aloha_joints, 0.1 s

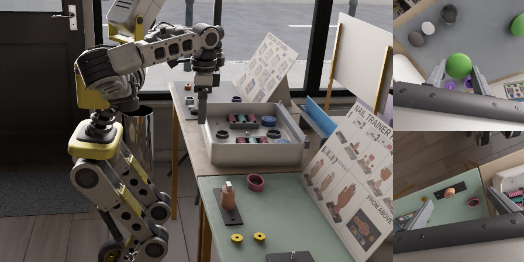R joints 11 116 14 117 -55 99 -150, 295 -360 265, 0 0 -100, 0 100 0, 110. L joints 83 79 -73 118 93 -99 8, 358 349 117, 0 0 -100, 51 86 0, 51. Torso joints 346. Base. Camera 260 -1531 740, 2 91 -42, 100 0 4
[1.454, 1.384, -1.282, 2.060, 1.631, -1.733, 0.140, 0.46, 0.195, 2.028, 0.238, 2.038, -0.963, 1.731, -2.614, 1.00, 0.346, 0.000, 0.000, 0.000]

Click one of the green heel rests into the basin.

[1.502, 1.247, -1.313, 2.109, 1.652, -1.743, 0.328, 0.39, 0.196, 2.030, 0.240, 2.034, -0.960, 1.734, -2.616, 1.00, 0.345, 0.000, 0.000, 0.000]
